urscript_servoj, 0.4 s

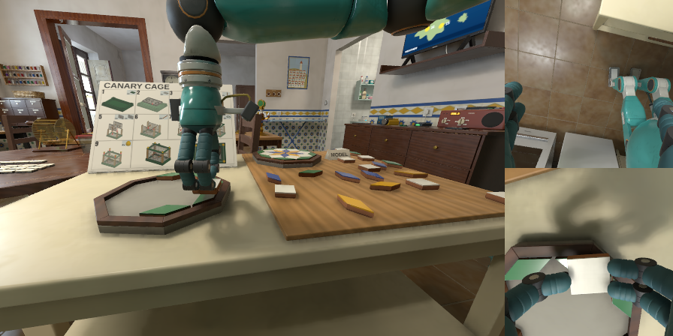R joints 117 50 -82 106 94 -82 -79, 471 -49 48, 0 0 -100, -94 35 0, 32, tips 0 -25 129, 12 24 131, -12 24 130. L joints 146 119 -78 131 -53 113 -40, 289 357 268, 0 0 -100, 0 -100 0, 126, tips 0 75 145, 12 -74 147, -12 -74 147. Torso joints 367. Base. Head -19 16. Camera 182 -30 156, 91 -31 -27, -32 -95 0
servoj([2.0373, 0.8712, -1.4322, 1.8461, 1.6474, -1.4351, -1.3724]) # right
rq_move(191) # right
set_thumb([0.000, -0.025, 0.129]) # right
set_index([0.012, 0.024, 0.131]) # right
set_middle([-0.012, 0.024, 0.130]) # right
servoj([2.5477, 2.0704, -1.3534, 2.2799, -0.9221, 1.9659, -0.6974]) # left
rq_move(0) # left
set_thumb([0.000, 0.075, 0.145]) # left
set_index([0.012, -0.074, 0.147]) # left
set_middle([-0.012, -0.074, 0.147]) # left
set_torso([0.367])
set_base([0.000, 0.000, 0.0000])
set_head([-0.3255, 0.2776])

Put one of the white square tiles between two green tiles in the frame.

servoj([2.0511, 0.7515, -1.4526, 1.7452, 1.6400, -1.4198, -1.3385]) # right
rq_move(221) # right
set_thumb([0.000, -0.020, 0.127]) # right
set_index([0.012, 0.021, 0.129]) # right
set_middle([-0.012, 0.021, 0.129]) # right
servoj([2.5439, 2.0728, -1.3581, 2.2831, -0.9255, 1.9603, -0.7003]) # left
set_torso([0.368])
set_base([0.000, 0.000, 0.0003])
set_head([-0.3227, 0.2775])
